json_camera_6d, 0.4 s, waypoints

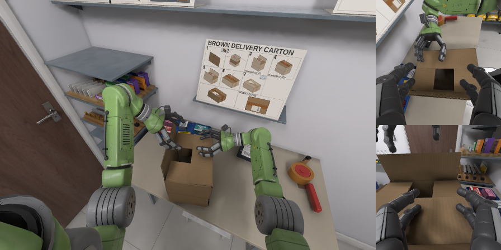R 63 85 719, -94 13 30, 14 -67 73, 74, tips 18 -45 147, 18 45 147, -18 45 146, -18 -45 146. L -41 36 609, 68 48 56, -9 81 -58, 106, tips 19 65 147, 18 -57 147, -18 -58 147, -18 55 147. Base. Camera 785, 0 -73 -68
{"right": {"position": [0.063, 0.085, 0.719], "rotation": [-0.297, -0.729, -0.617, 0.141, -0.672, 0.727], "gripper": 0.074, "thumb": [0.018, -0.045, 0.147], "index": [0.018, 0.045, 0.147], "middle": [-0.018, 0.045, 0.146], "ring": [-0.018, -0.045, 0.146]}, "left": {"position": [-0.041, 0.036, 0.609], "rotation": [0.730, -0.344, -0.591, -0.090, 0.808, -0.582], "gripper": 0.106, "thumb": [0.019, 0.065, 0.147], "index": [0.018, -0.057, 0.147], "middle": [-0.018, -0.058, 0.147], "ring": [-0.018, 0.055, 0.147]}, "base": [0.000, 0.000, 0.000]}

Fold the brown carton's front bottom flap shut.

{"right": {"position": [0.062, 0.091, 0.725], "rotation": [-0.305, -0.729, -0.612, 0.141, -0.671, 0.728], "gripper": 0.074, "thumb": [0.018, -0.045, 0.147], "index": [0.018, 0.045, 0.147], "middle": [-0.018, 0.050, 0.146], "ring": [-0.018, -0.043, 0.147]}, "left": {"position": [-0.097, 0.025, 0.629], "rotation": [0.536, -0.571, -0.621, 0.004, 0.738, -0.675], "gripper": 0.082, "thumb": [0.019, 0.050, 0.147], "index": [0.018, -0.046, 0.147], "middle": [-0.018, -0.047, 0.147], "ring": [-0.018, 0.046, 0.147]}, "base": [0.000, 0.000, 0.001]}
